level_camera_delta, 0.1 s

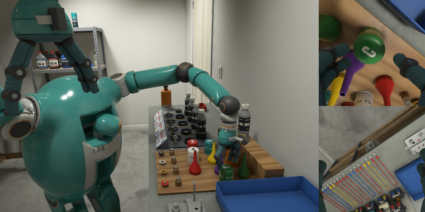R -180 80 358, 0 100 0, 50 0 86, 126, tips 0 -75 146, 12 74 147, -12 74 147. L 245 469 743, 0 100 1, -80 1 -60, 60, tips 0 39 145, 12 -38 147, -12 -38 147. Base. Camera 572, -1 29 96, 100 4 0

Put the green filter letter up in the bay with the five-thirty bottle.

R500500500 L503518502500500500499t500500500i500501500m500500500 B500500500
